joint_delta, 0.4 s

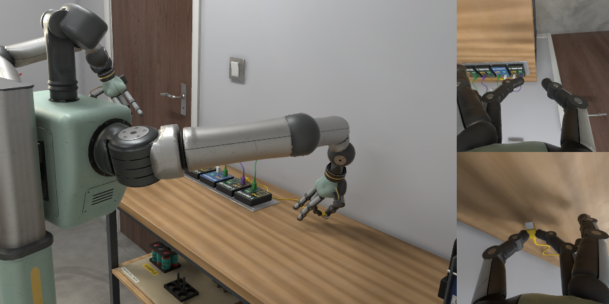R joints 103 47 -117 64 -59 24 -21, 688 -386 825, 23 25 -94, -70 71 2, 9, tips 0 -15 144, 23 80 145, 0 11 146, -23 84 143. L joints 146 69 -121 113 -79 16 25, 529 360 1039, 41 -15 -90, 34 94 0, 29, tips 0 24 145, 23 -102 129, 0 -23 146, -23 -99 132. Torso joints 603. Base. Camera -530 -946 1427, 75 59 -30, 62 -78 4

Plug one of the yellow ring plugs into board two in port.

R526698558788462330701491t500516493i500497501m500475486r500503498 L499499500499501500500501t500500500i500501500m500500500r500496496 B500500500
